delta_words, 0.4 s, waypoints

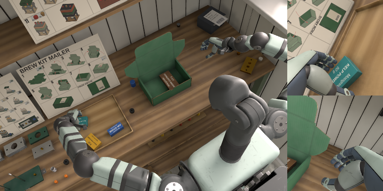R 169 1001 812, -52 85 -5, -34 -15 93, 35, tips 12 16 104, 18 63 106, 4 63 105, -10 63 102. L -470 1150 556, 0 100 0, 9 0 -100, 68, tips 13 1 105, 18 -80 105, 4 -79 105, -11 -80 103. Base. Camera 2030, -11 85 51, 99 13 0

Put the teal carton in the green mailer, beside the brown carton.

R right 0 close 1t500500500i500500500m500499500r500499500 L down 11 tipaway 0 close 2t500498500i500501500m500502500r500499500 B500500500
